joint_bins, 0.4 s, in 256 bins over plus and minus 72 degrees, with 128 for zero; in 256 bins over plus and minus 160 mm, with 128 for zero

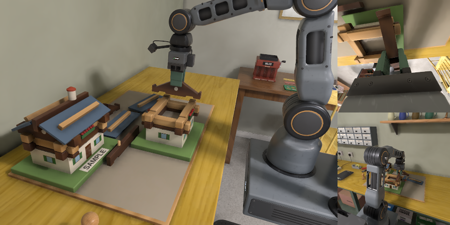R joints 3 5 106 0 68 -6, 454 -22 1038, 2 0 -100, 6 -100 1, 23. Torso joints 438. Base. Camera 254 710 1289, 26 -86 -44, -95 -32 6

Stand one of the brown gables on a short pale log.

127 128 132 128 125 133 0 128 128 128 128
